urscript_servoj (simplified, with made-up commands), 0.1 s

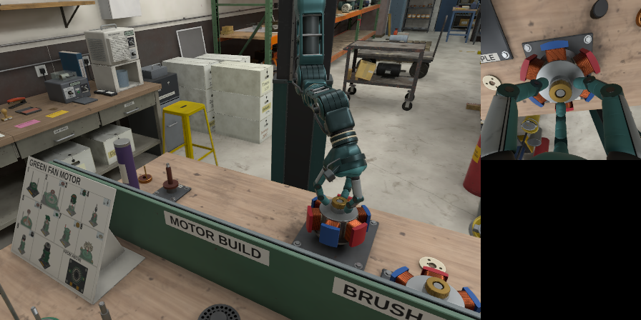R joints -10 14 85 16 -62 156, 513 107 896, -1 0 -100, -85 -53 1, 48, tips 0 -32 152, 28 16 152, -28 16 153. Torso joints 809. Base. Camera 1219 -13 1383, -87 -17 -47, -17 98 -3
servoj([-0.1825, 0.2480, 1.4807, 0.2736, -1.0897, 2.7194])
rq_move(172)
set_thumb([0.000, -0.032, 0.152])
set_index([0.028, 0.016, 0.152])
set_middle([-0.028, 0.016, 0.153])
set_torso([0.809])
set_base([0.000, 0.000, 0.0000])

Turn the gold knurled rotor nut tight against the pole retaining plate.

servoj([-0.1822, 0.2491, 1.4787, 0.2728, -1.0894, 2.7189])
rq_move(185)
set_thumb([0.000, -0.028, 0.151])
set_index([0.023, 0.013, 0.151])
set_middle([-0.022, 0.013, 0.151])
